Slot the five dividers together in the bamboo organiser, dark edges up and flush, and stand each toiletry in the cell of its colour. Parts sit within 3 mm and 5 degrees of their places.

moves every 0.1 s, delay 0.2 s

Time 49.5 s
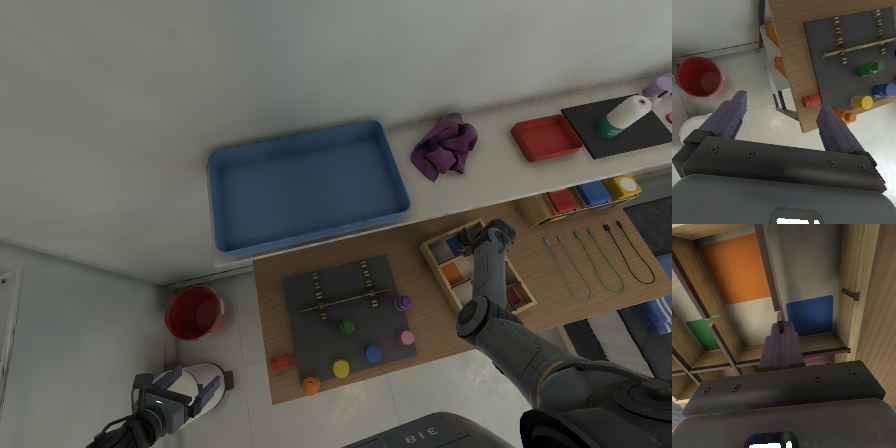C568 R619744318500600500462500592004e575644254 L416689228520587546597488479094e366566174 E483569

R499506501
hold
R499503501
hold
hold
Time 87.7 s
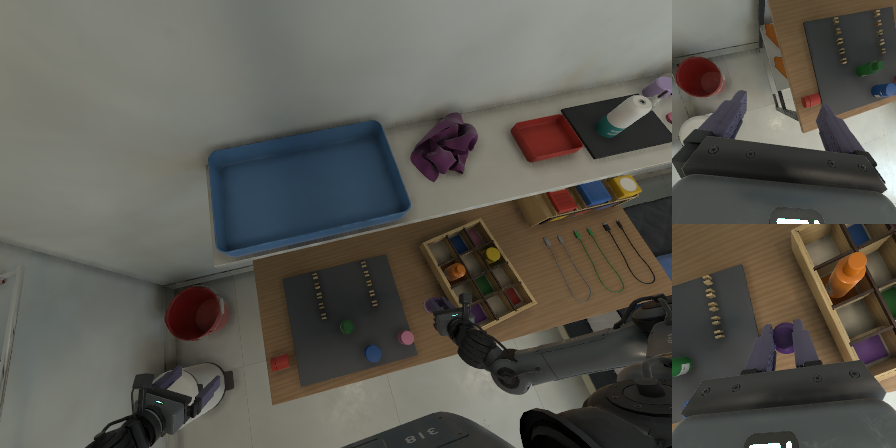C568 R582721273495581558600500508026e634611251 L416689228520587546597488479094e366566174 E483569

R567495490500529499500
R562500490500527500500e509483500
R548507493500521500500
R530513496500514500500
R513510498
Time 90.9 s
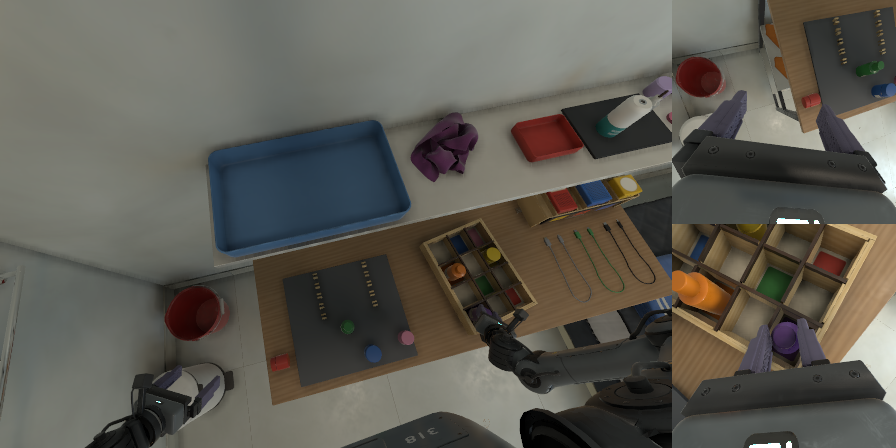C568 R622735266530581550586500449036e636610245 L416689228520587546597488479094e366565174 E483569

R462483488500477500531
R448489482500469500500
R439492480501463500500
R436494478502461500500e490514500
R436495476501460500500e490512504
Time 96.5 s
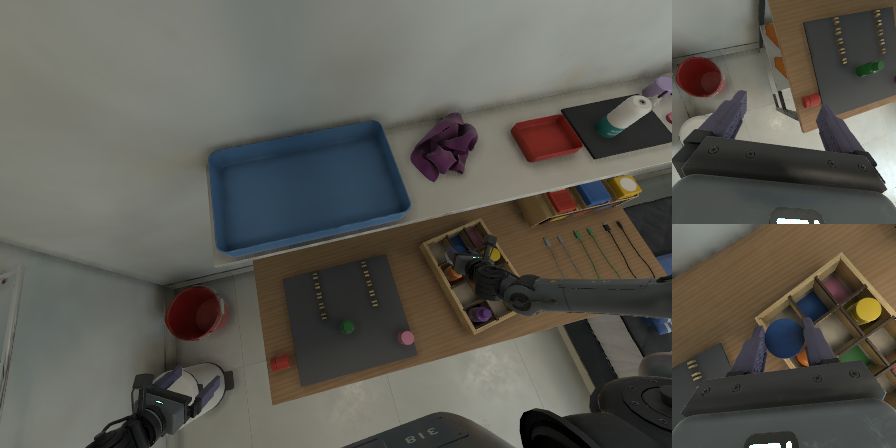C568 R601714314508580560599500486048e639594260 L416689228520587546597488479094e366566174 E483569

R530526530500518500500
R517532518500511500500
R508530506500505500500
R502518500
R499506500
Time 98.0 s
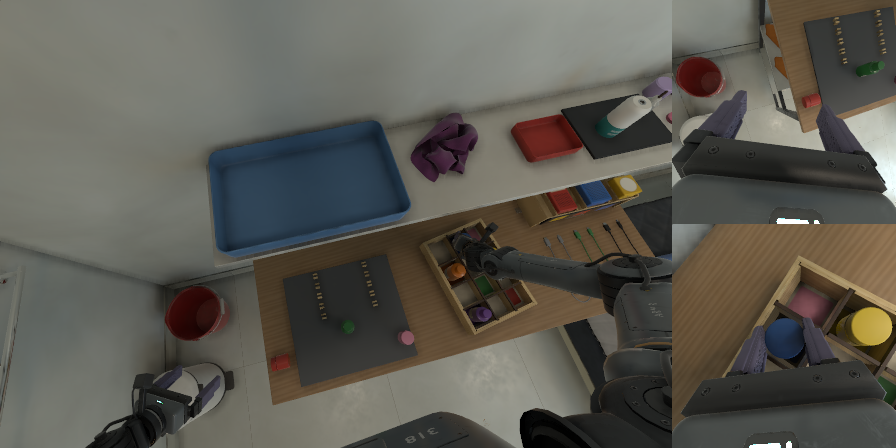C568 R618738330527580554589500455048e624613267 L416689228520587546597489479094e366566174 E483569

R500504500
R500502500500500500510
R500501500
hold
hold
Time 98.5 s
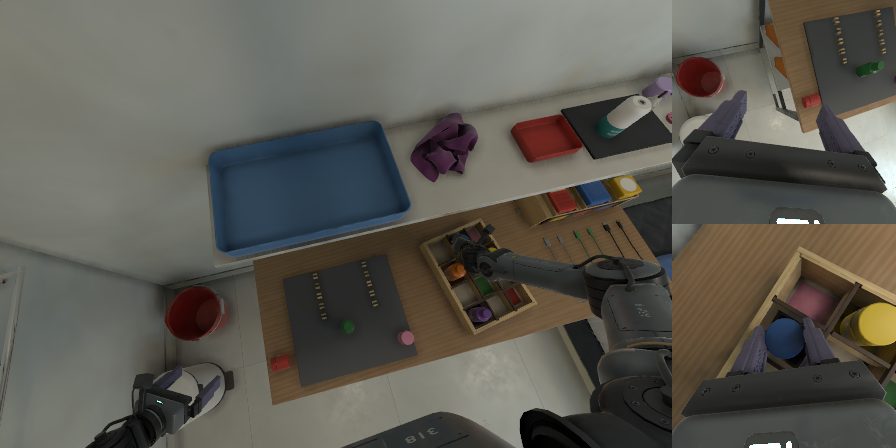C568 R618742330527580554589500455048e621616267 L416689228520587546597488479094e366566174 E483569

hold
hold
R499487499500499500500
R496475497500498500500
R485472489500493500500
R470477479500486500485
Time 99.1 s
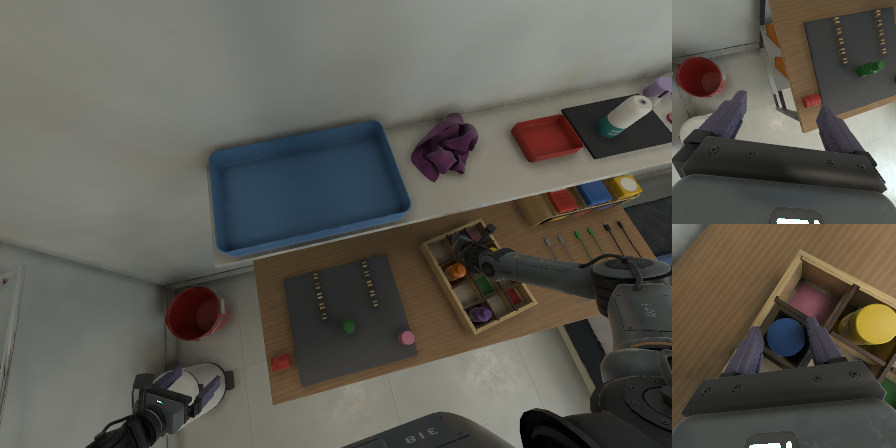C568 R617738330526580554590500456058e623614266 L416689228520587546597489479094e366566174 E483569

R459481469500481500500
R453483465500479500500
R450485464500478500500
R450486463501477500500e503497499
R450486462501477501500e500500501
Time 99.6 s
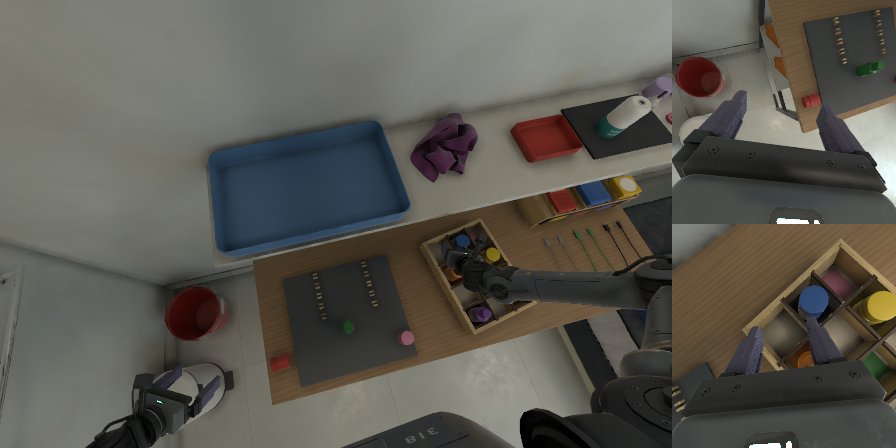C568 R598726316509580559599500485054e632604264 L416689228520587546597488479094e366566174 E483569

R449487462500477501500
R449489462500477500500
R449491461500477500500
R449493460500477500500
R449494461501477501500
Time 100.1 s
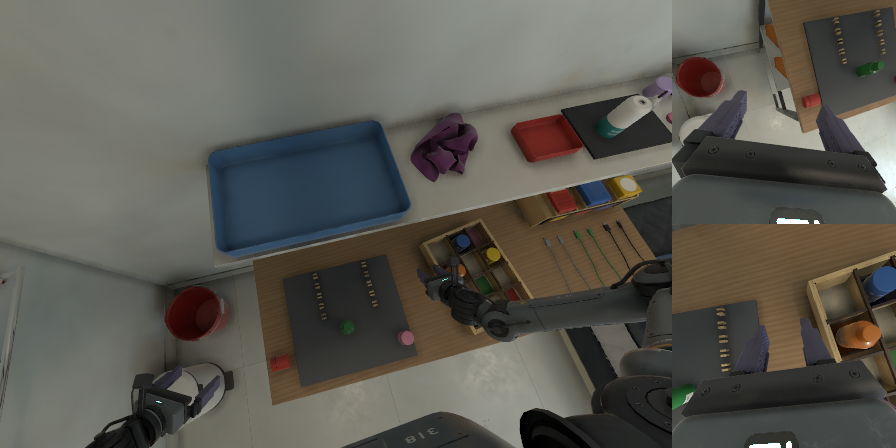C568 R573720297486580558597500524043e632604264 L416689228520587546597488479094e366566174 E483569

R449496460500477501500
R450498459500477500500e484516505
R450499460500477500500e481517507
R450499460500477500500e480517506
R451500460500477500500e479518506
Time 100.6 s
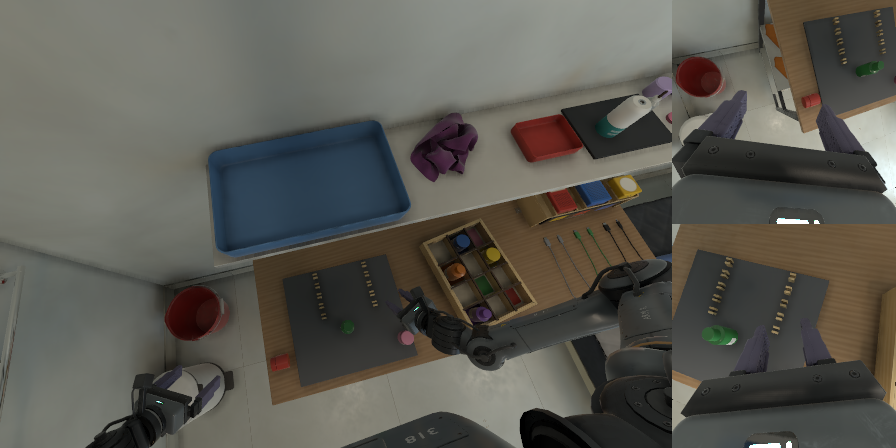C568 R542717273460580546575500566043e626612264 L416689228520587546597488479094e366566174 E483569

R454501462500479501500e477517506
R464503470500483501500
R476505478499488500500
R488503489499494500500
R496501497500498500500
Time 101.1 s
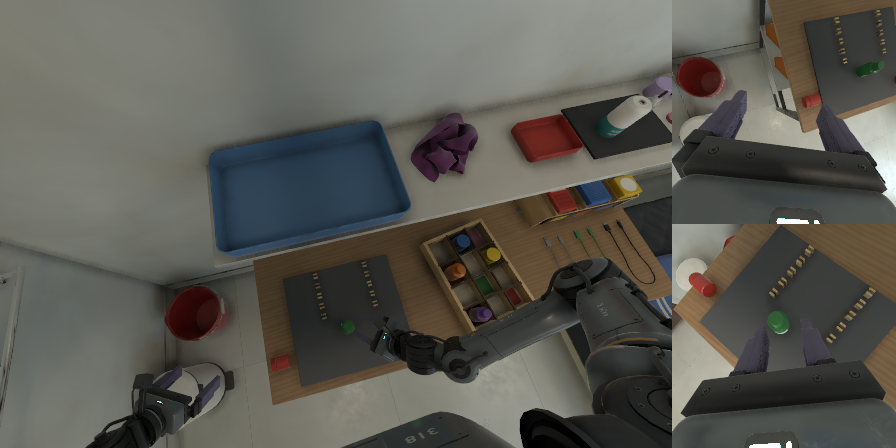C568 R518718254446579528545500589043e614622267 L416689228520587546597489479094e366566174 E483569

hold
hold
R495512503
R489524506
R484529506
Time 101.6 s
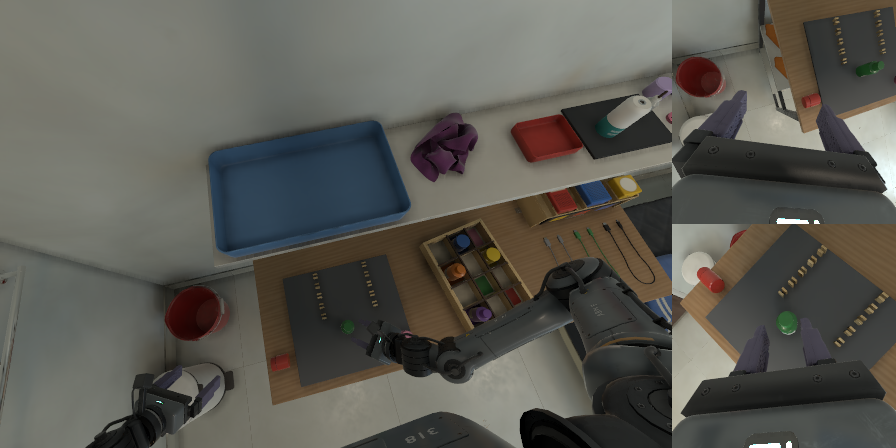C568 R516718252445579526542500591043e612623268 L416689228520587546597488479094e366566174 E483569

R485530506
R487527506
R489522506
R494512504
hold
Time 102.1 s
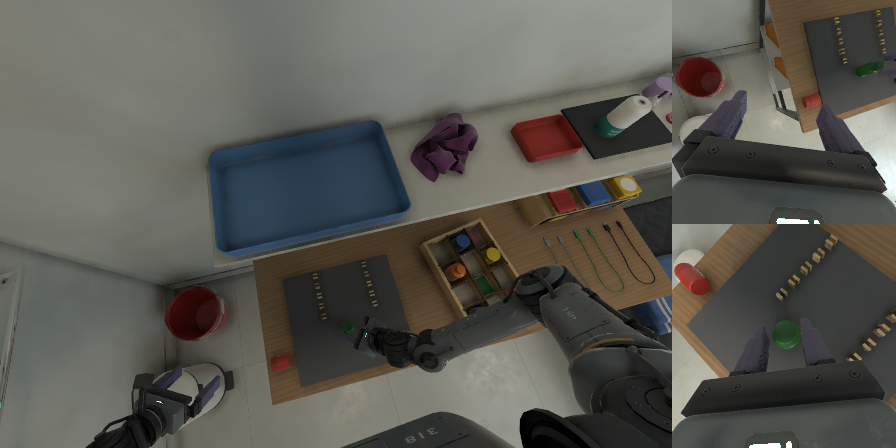C568 R508734256445579526542500591043e601631266 L416689228520587546597489479094e366566174 E483569

R501500499
R500500499500500500478
hold
R500500500
hold
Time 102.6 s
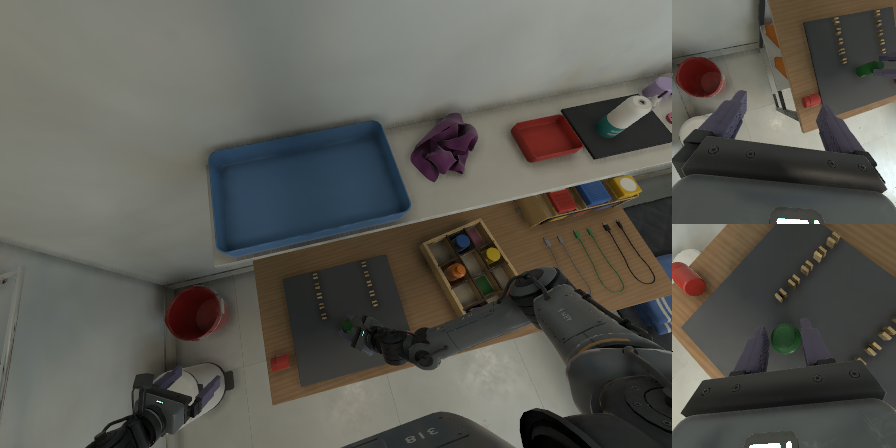C568 R507736257445579526542500591043e599632266 L416689228520587546597488479094e366566174 E483569

hold
hold
R500500500500500500492
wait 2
R505489502500502500500
R513478504500505500500
R531479510500511500500
R546485515500518500500
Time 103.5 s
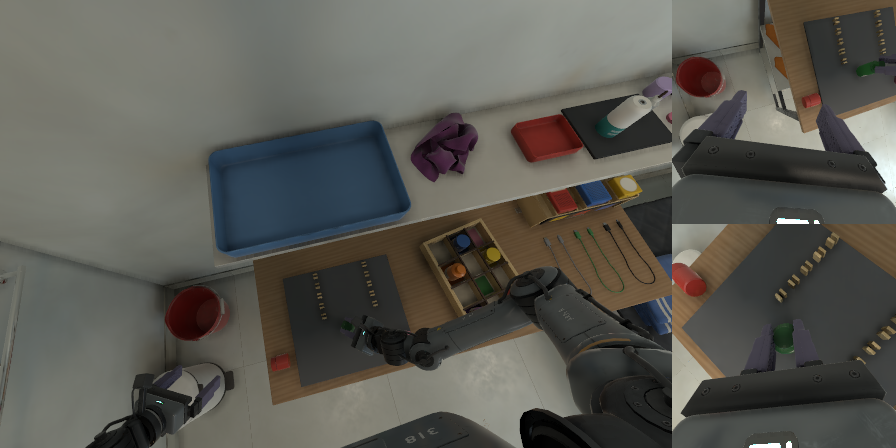C568 R508734257445579526543500590026e600632266 L416689228520587546597489479094e366566174 E483569

R555488517500521500500e532484491
R558488519500522500500e530483491
R560489520501523500500e529483489
R560490519501524500500
R560491518500523500500
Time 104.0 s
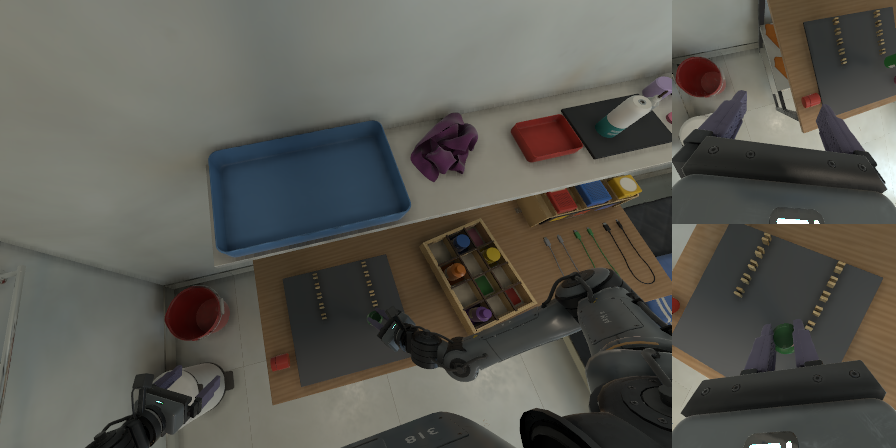C568 R533725264456580542569500572026e617623263 L416689228520587546597488479094e366566174 E483569

R560492518500523500500
R562493519501523500500
R562494517501523500500
R561495517500524500500e515480497
R561496517500524500500e513480499
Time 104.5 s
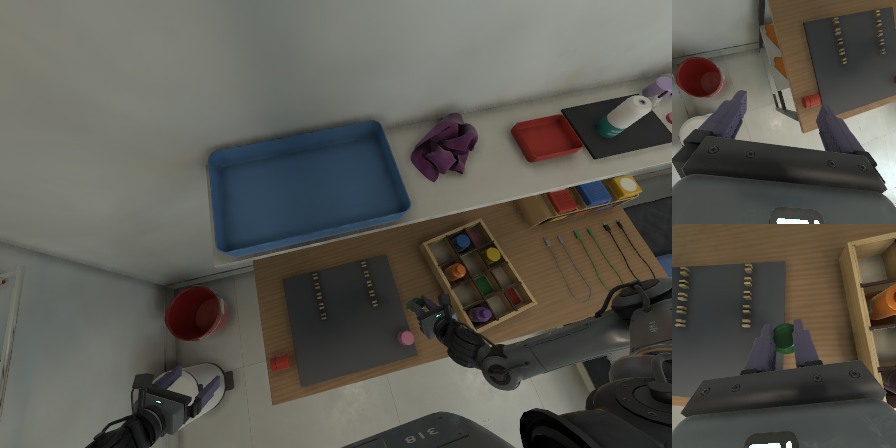C568 R563721273476580556592500539026e631612256 L416689228520587546597488479094e366565174 E483569

R561497518500523500500e512480499
R562499516500523499500
R561499516500523499500
R561500515500523500500
R561500515500523500500
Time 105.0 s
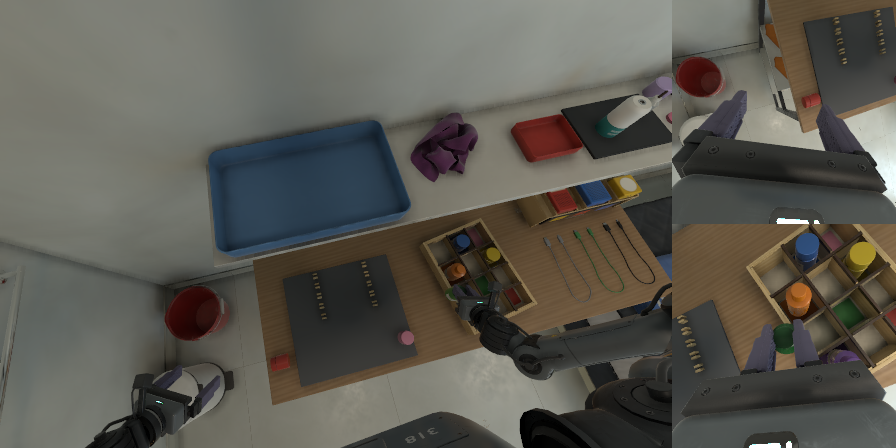C568 R601719283506579561600500490026e638601255 L416689228520587546597488479094e366566174 E483569

R556501514500522500500
R541507510500516500500
R525512505500510500500
R510510502
R503503501
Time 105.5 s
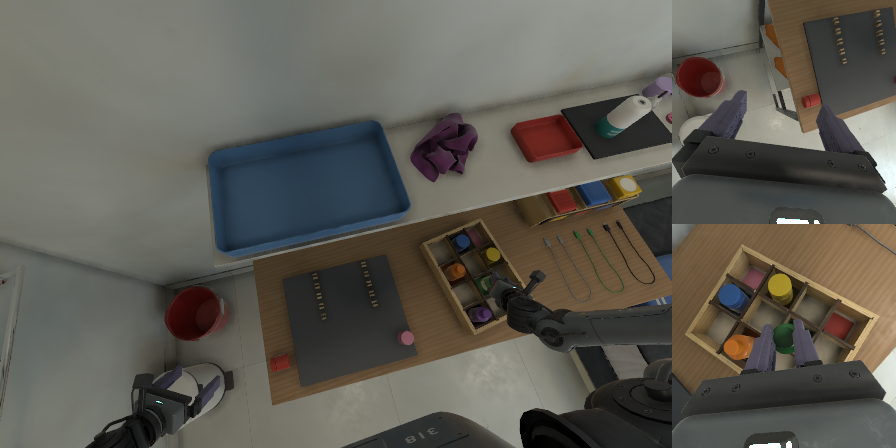C568 R630719290528579555589500455026e642593254 L416689228520587546597488479094e366566174 E483569

hold
hold
R499505500
R499511499499501500500
R499517499
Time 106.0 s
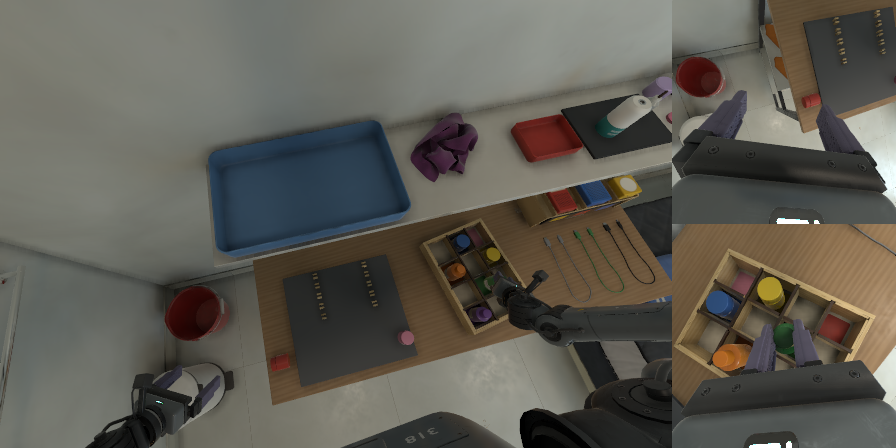C568 R634723291531579553586500449026e641594255 L416689228520587546597488479094e366566174 E483569

R500521500500500500500
R500520500
R500517499
R500512500
R500508500
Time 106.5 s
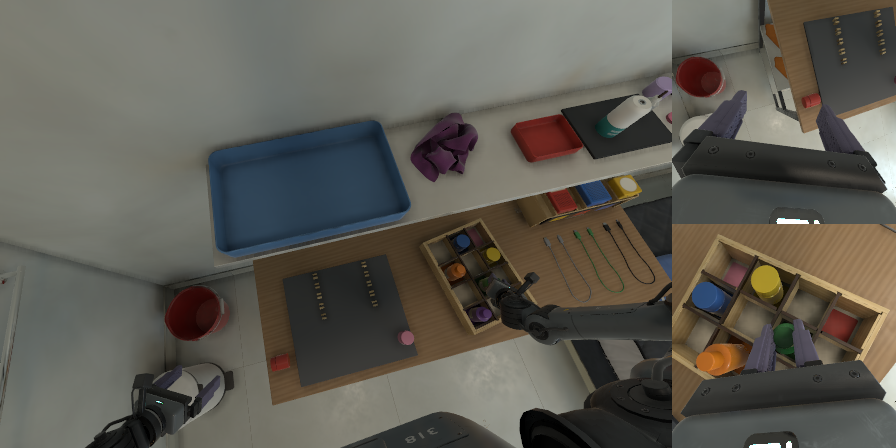C568 R634732291531580552586500449026e638602255 L416689228520587546597489479094e366566174 E483569

R500504500
R500502500500500500510
R500501500500500500509
hold
hold
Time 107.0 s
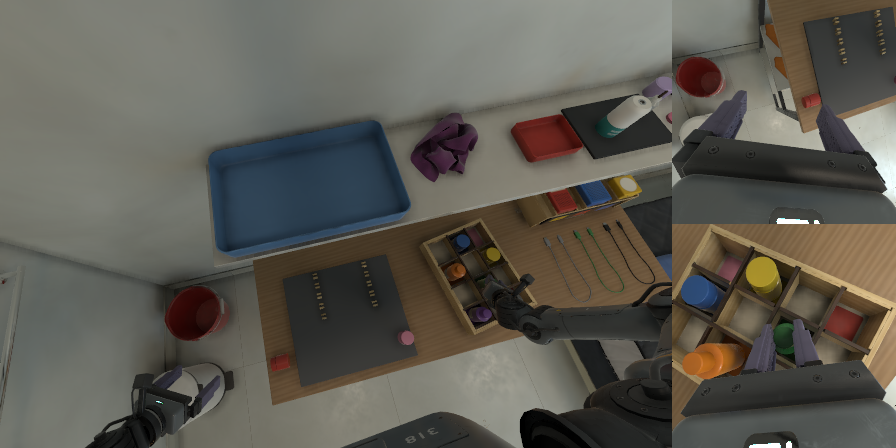C568 R634736291531579552586500449026e636606255 L416689228520587546597488479094e366566174 E483569

hold
hold
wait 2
R499487499
R496476497500498500500
R485476489500491500500
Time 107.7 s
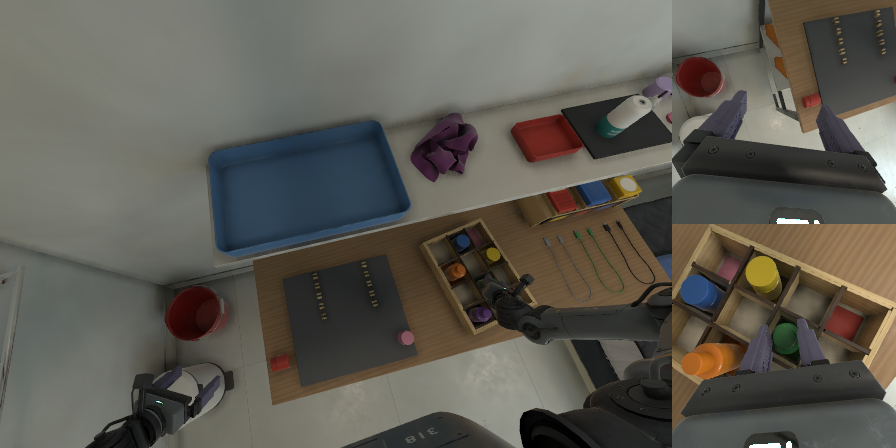C568 R634736291531579552586500449035e636606255 L416689228520587546597488479094e366566174 E483569

R469484479500485500524e504492500
R456490470500480500500
R449494466500476500500
R446496463500474500500
R446497462500474500500
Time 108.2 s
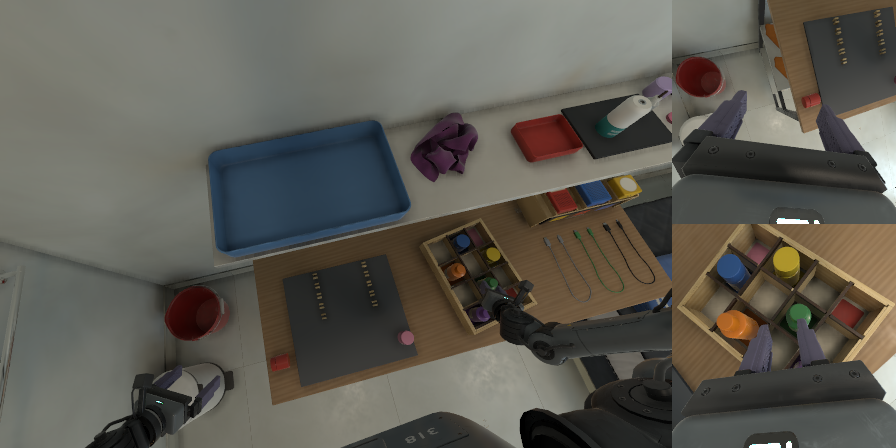C568 R621726283520580557595500467035e639600254 L416689228520587546597488479094e366566174 E483569

R446497462500474500500
R446498462500474501500e488520496
R446499462501474501500
R446499462501474500500
R448500461500475500500
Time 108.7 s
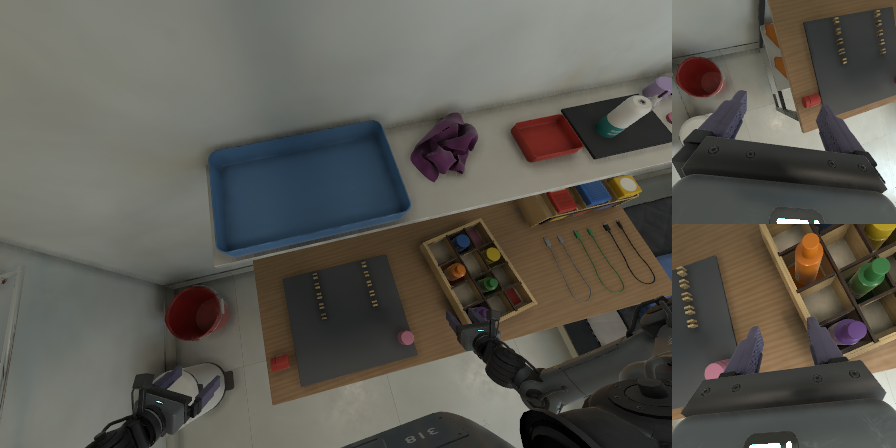C568 R595724264494580559599500511059e634610251 L416689228520587546597488479094e366566174 E483569

R451501464500476500500
R461503471500481500500e492513493
R473505479500487500500
R487504489499493500500
R496501498
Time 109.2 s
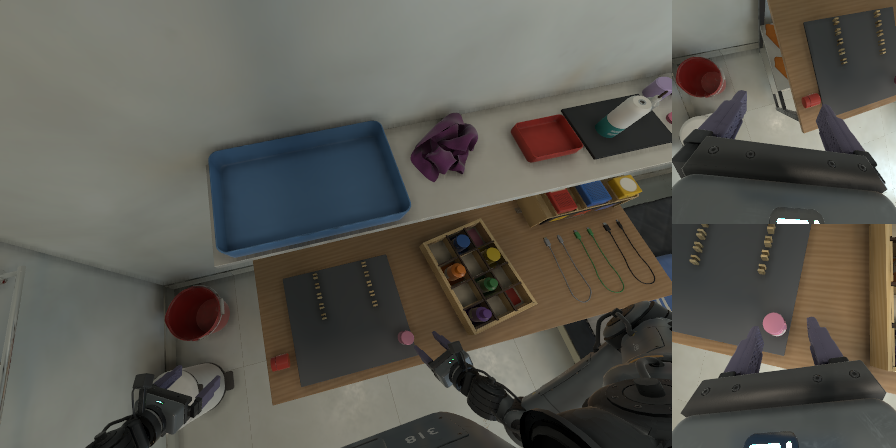C568 R566724244467580551584499555059e628620247 L416689228520587546597489479094e366566174 E483569

hold
hold
R497512505
R494525511500502500500
R491530514
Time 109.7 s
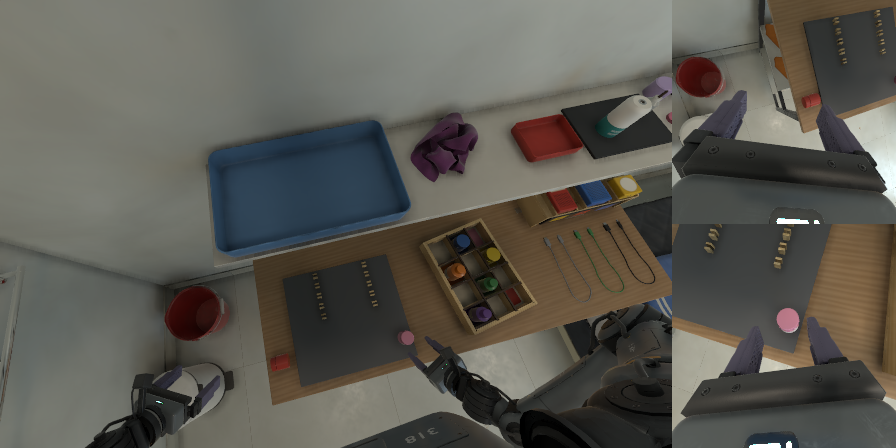C568 R561725240463580547579500562059e627621247 L416689228520587546597488479094e366565174 E483569

R492530513500501500500
R493527513
R493522510
R496512506
hold
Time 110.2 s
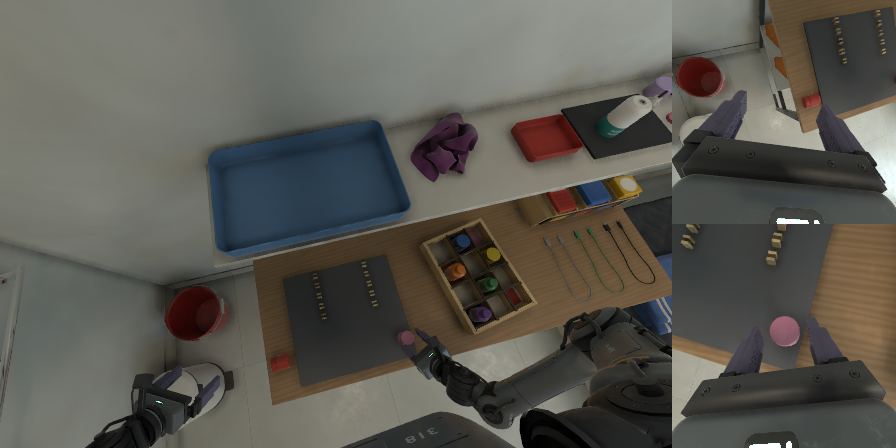C568 R558739246464580548580500560059e619628246 L416689228520587546597489479094e366566174 E483569

R501500500
R500500500500500500478
hold
hold
hold
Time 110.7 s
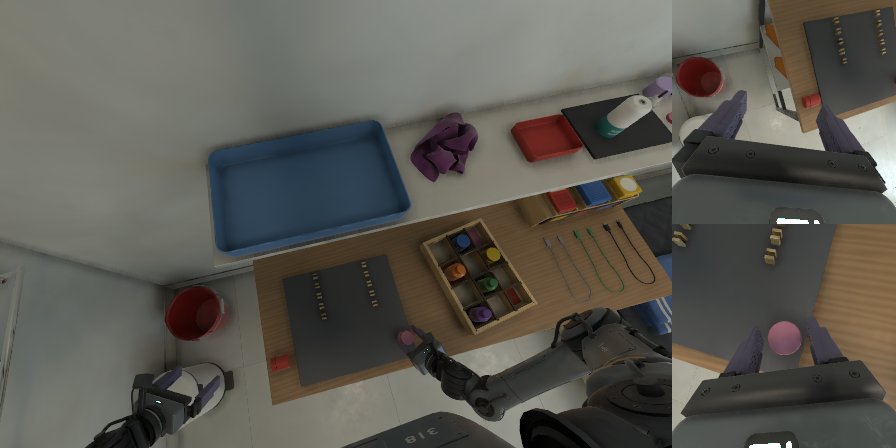C568 R556743249464580548580500560059e617630246 L416689228520587546597488479094e366565174 E483569

hold
hold
R501500500500500500492
hold
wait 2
R501487500500501500500
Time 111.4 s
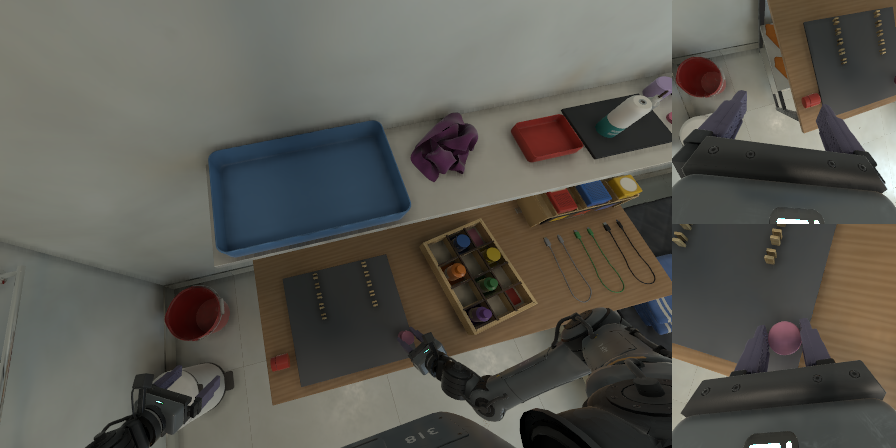C568 R556743249464580548580500560042e617630246 L416689228520587546597488479094e366565174 E483569

R504472502500502500500
R515460510500506500500
R527456519500510500500e527469511
R539464527501515500500
R548476534501519501500
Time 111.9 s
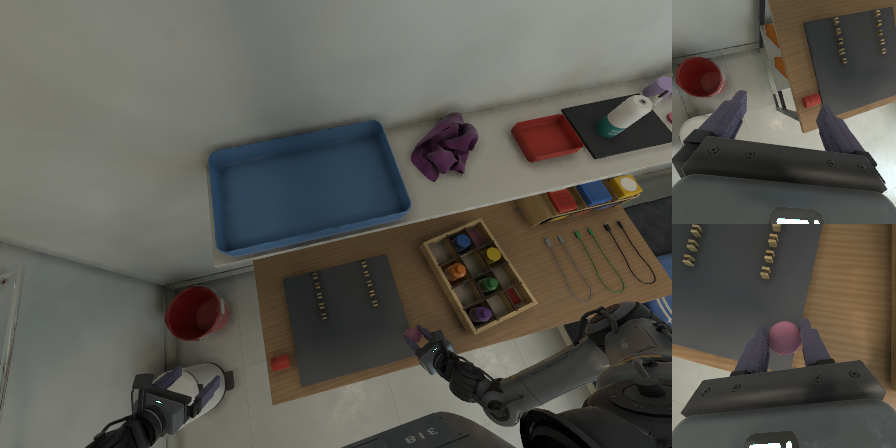C568 R559732250466580549583500556042e624623248 L416689228520587546597488479094e366565174 E483569

R552484537500521501500
R553486539500521500500
R550488543500521500500
R546491545500520500500
R543493548501519499500
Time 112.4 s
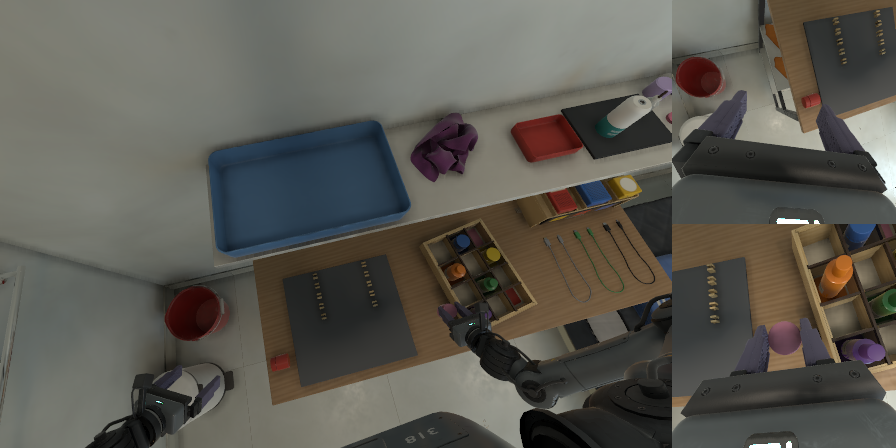C568 R588718270487580559598500521042e637606252 L416689228520587546597488479094e366566174 E483569

R541494550500518499500
R538495552500517500500
R536497554500517500500
R534499554500516500500
R532499555500516500500e496494514
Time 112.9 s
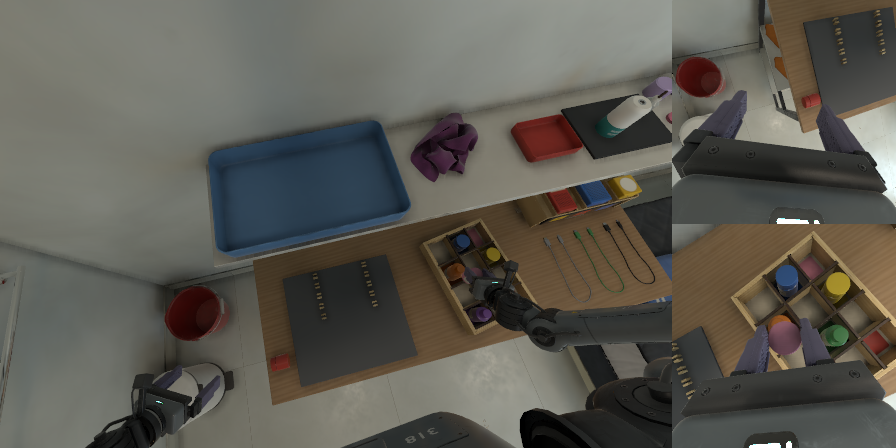C568 R611715298509580560599500486042e642592255 L416689228520587546597488479094e366566174 E483569

R532499555500516500500e494499514
R530502555500515500500e491506514
R527514547499514500500
R522526539499512500500
R513532523500507500500
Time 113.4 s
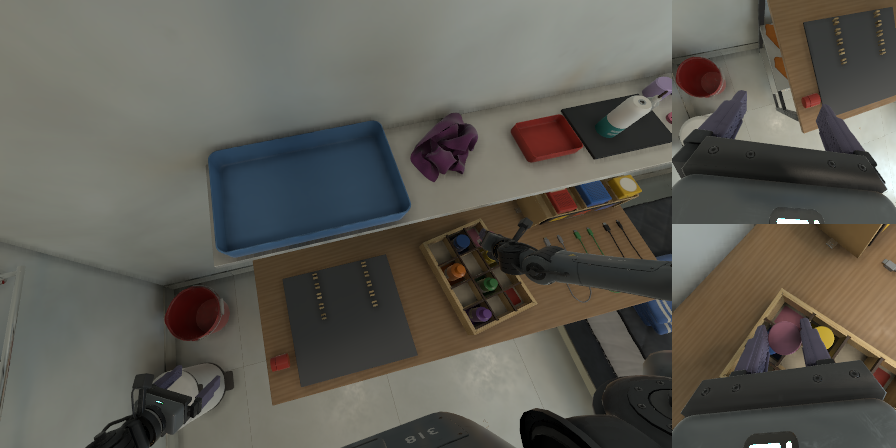C568 R629716328525579555591500458042e639591262 L416689228520587546597488479094e366566174 E483569

R505531510500503500500
R501520502
hold
hold
hold
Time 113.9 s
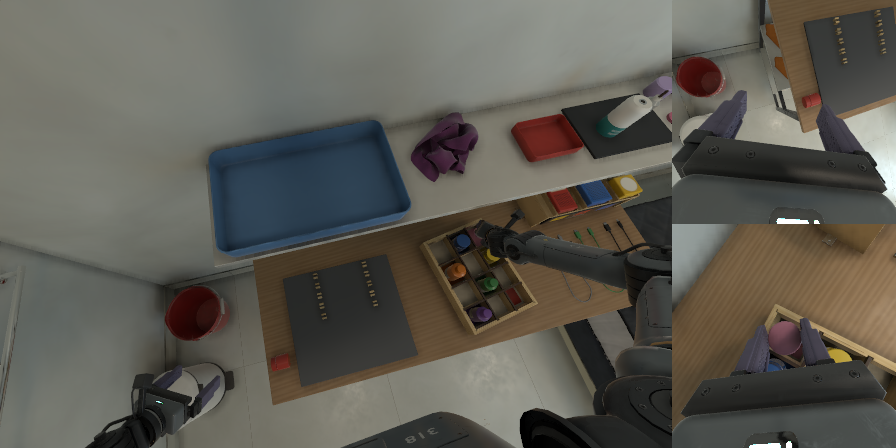C568 R634730337531580552586500449042e629605268 L416689228520587546597489479094e366565174 E483569

hold
hold
R501506499
R501512499
R499518499
R499521501
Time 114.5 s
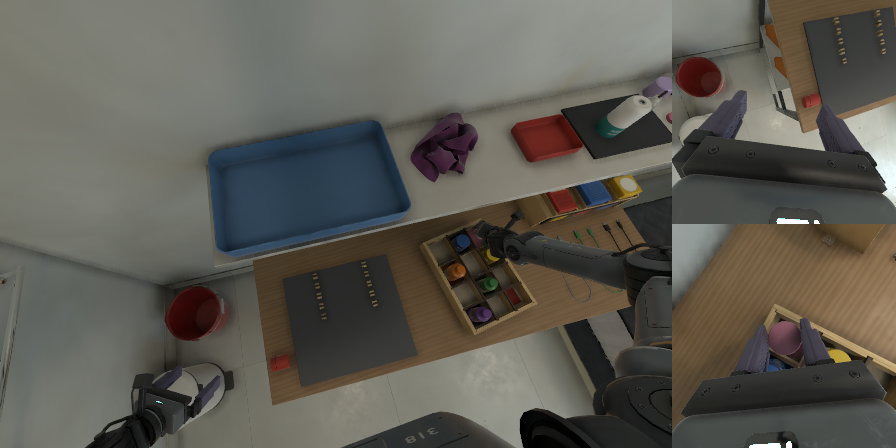C568 R635730337531580552586500449042e628606268 L416689228520587546597488479094e366566174 E483569

R499520500
R500517499
R501512500
R500508501
R500504500
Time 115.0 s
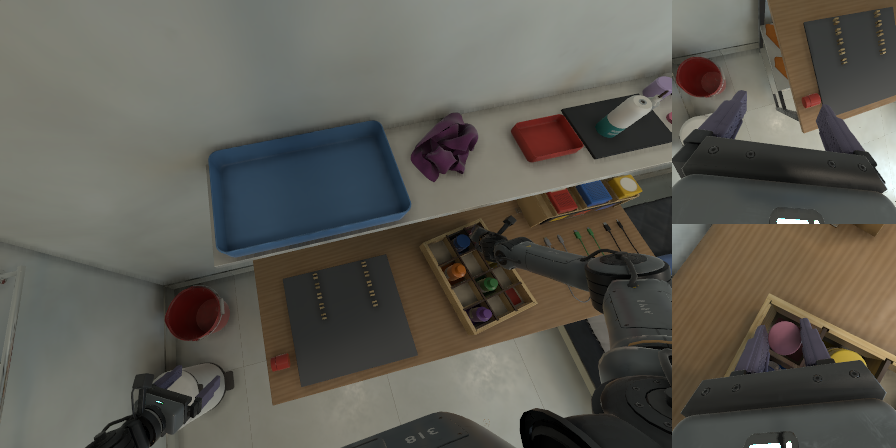C568 R635740337530580552586500449042e620616268 L416689228520587546597489479094e366566174 E483569

R500502500500500500510
R500501500500500500509
hold
hold
hold
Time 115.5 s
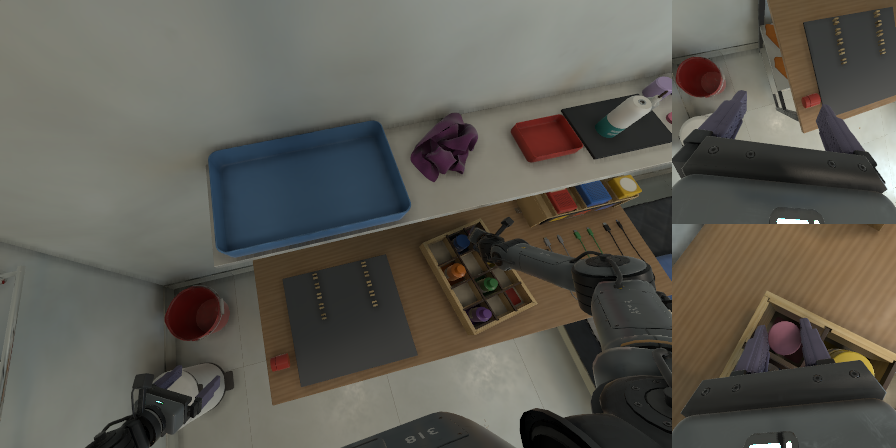C568 R635743337531580552586500449042e618618268 L416689228520587546597488479094e366566174 E483569

hold
hold
hold
R500487500 L502506500497493501465
R499474498 L505514499493484502500
R499466492 L510522499489474502500
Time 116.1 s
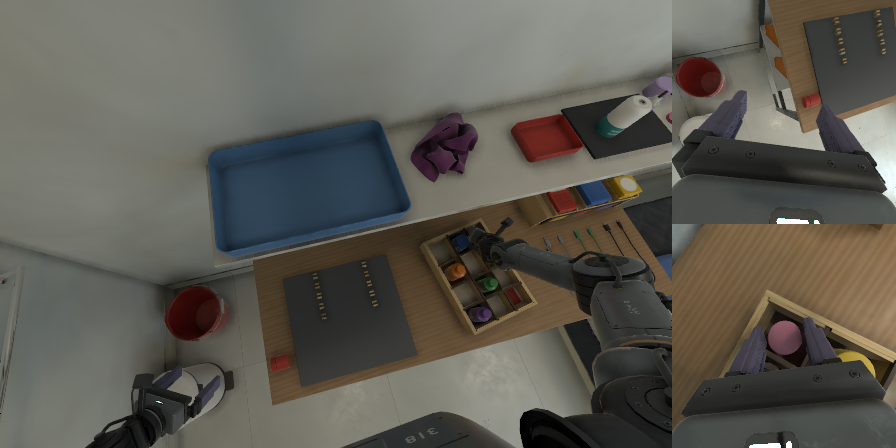C568 R634743337530580552586500449051e617618268 L416689228519587545597489480094e366566174 E483569

R493466483 L510527498486467501500
R487470474501500499500 L512529497485464499500
R485474469502500499500 L514530496484463497500
R483477467 L515530496484463494500
R484477467501500499500 L516529497486463492500
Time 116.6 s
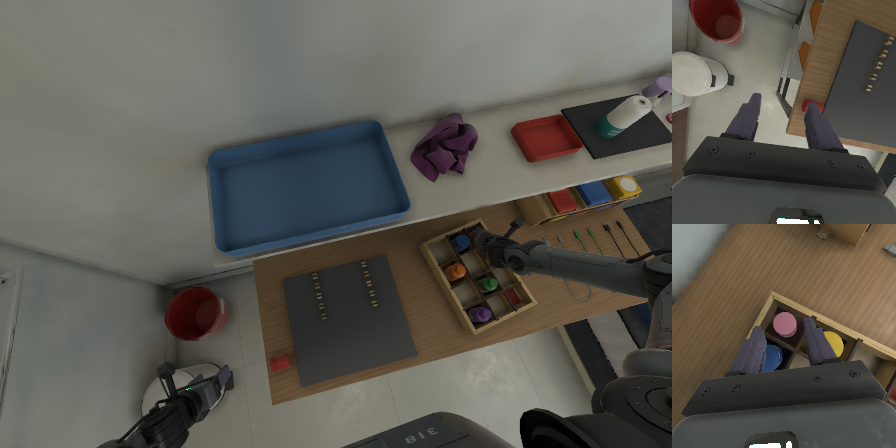C568 R630725328531579553586500449051e632602265 L422703227498596528592491538059e374589161 E483569

R484477466502500499500 L516529497487463490500
R484477466502500499500 L517529496488463489500
R486480471 L519529497490463487500e533535501
R489485477501500499500 L520528499492462485500e531528498
R494492487 L519527499494463485500e527520495
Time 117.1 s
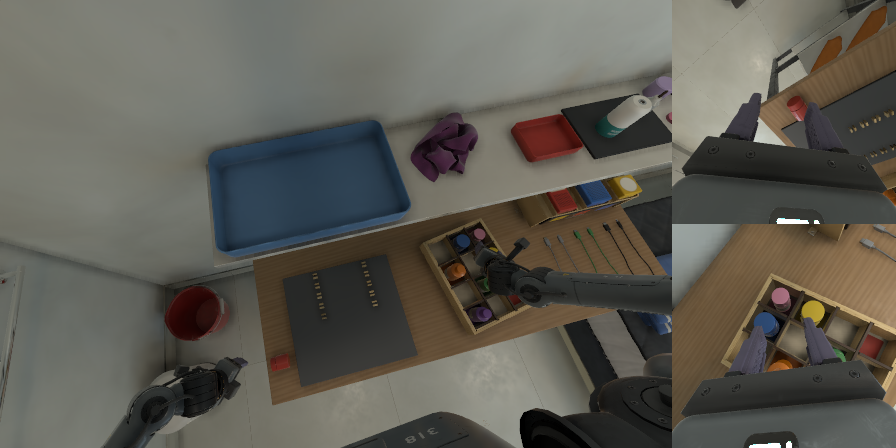C568 R621712310532577555586500449051e640592260 L431719226505600503543495590059e391618161 E483569

R498498495 L517525501497466486500
L514521502499472488500
L509514501500480492500
L504507501500490496500
hold
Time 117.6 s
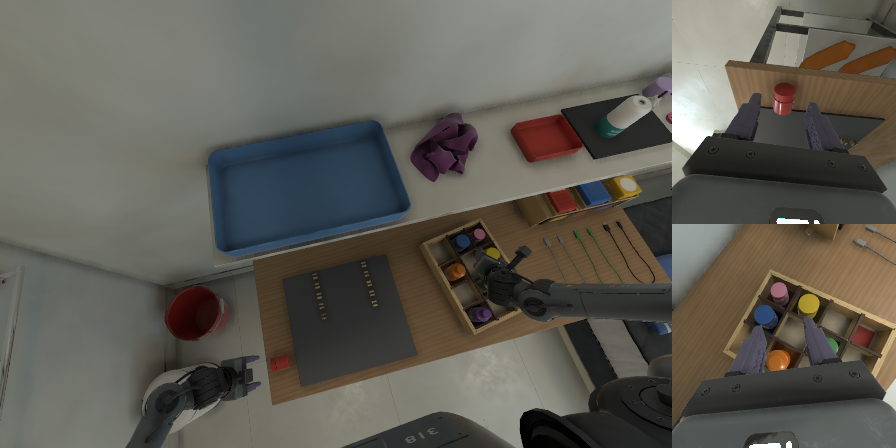C568 R619709306533576555586500449051e642589258 L440733226529595506482500598059e405628158 E483569

hold
hold
L503508501501500497500
L506517502502500493500
L509524503503500489500
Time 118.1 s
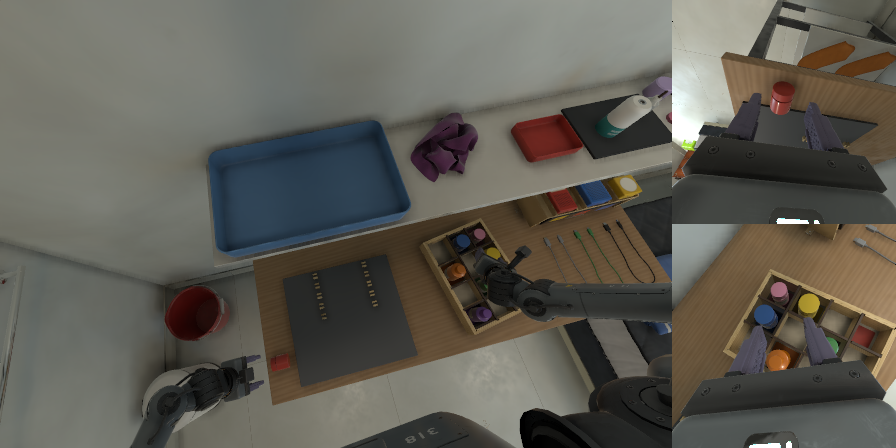C568 R619709306533576556586500449051e642589258 L441734226531595507477500597059e407629157 E483569

L510527503503500488500
L510526503503500489500
L508523503503500490500
L507519502502500492500
L506516501502500493500
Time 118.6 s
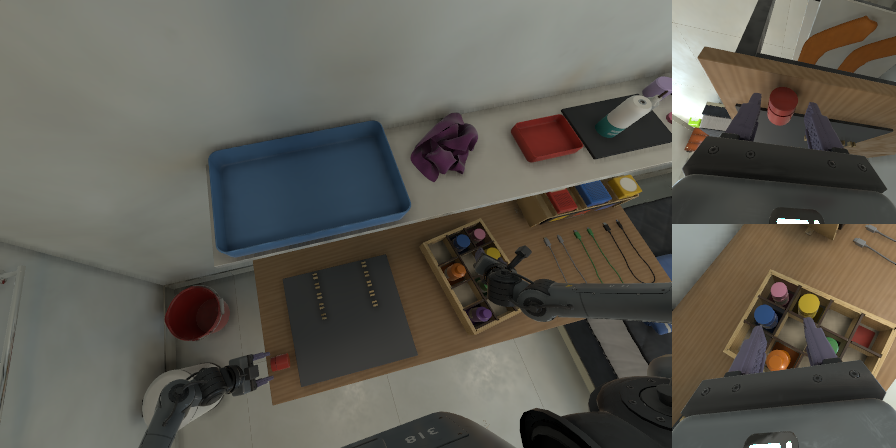C568 R619709306533576556586500449051e642590258 L446748228550586512477500597059e411635165 E483569

L503509501
L501503500
hold
L500500499500500500478
hold
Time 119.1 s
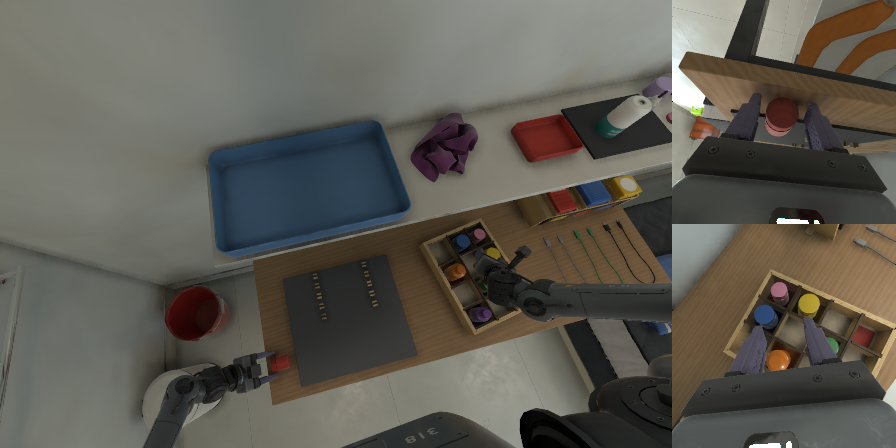C568 R619709306533576556586500449051e642590258 L448753228557581514477500597059e414639172 E483569

L499500500
hold
hold
hold
hold
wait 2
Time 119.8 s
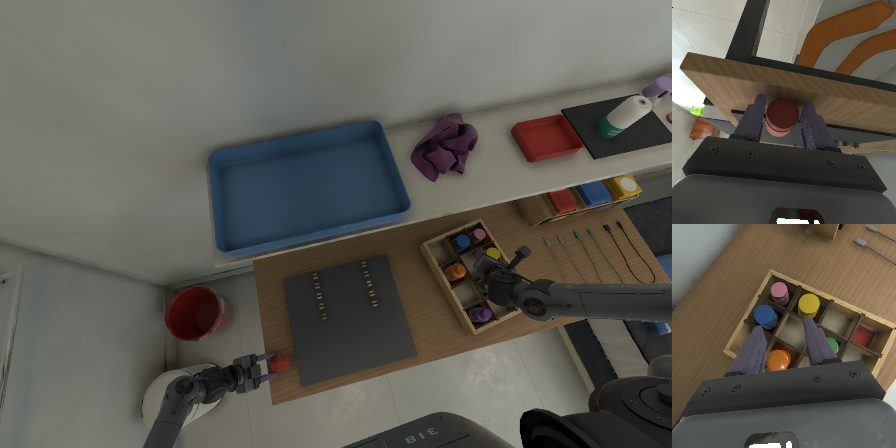C568 R619709306533576556586500449051e642589258 L448753228557581514477499597041e414639172 E483569

hold
L500488500500500500495
L500476501500502501500
L499470504499509505500
L500469508498516509500
L499473514499525513500e487497515
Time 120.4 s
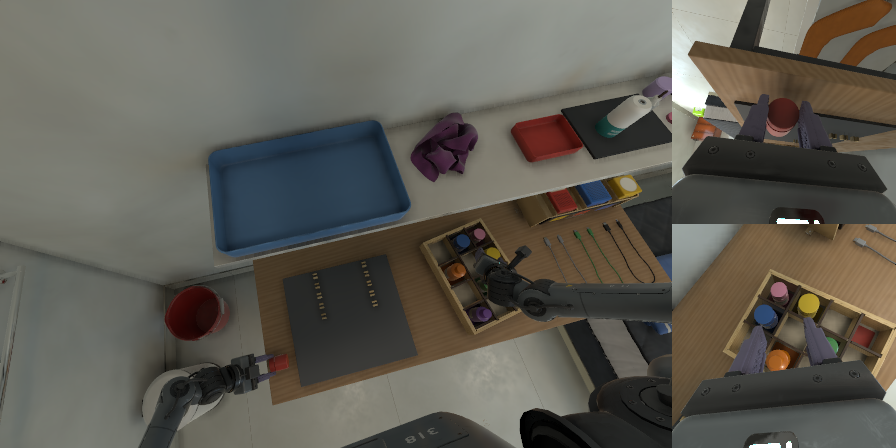C568 R619709305533576555586500449051e642589258 L448747228556582512480500598040e412637169 E483569

L498479517500532517500
L497481520503535519500
L496481522505535519500
L496481523508535518500
L497481525510535517500
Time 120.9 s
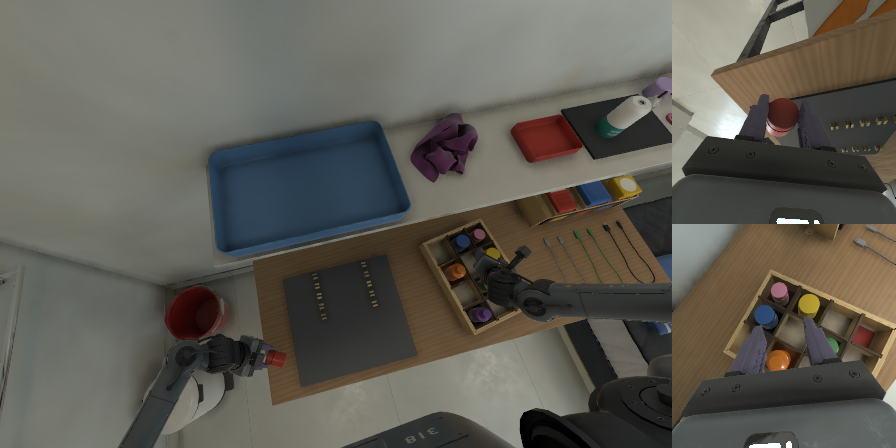C568 R619709306533576556586500449051e642590258 L446733237528596491533499594040e405635177 E483569

L497480525512535515500
L498480526514535513500
L499479526516535511500
L501479527518534509500
L502479527519534506500
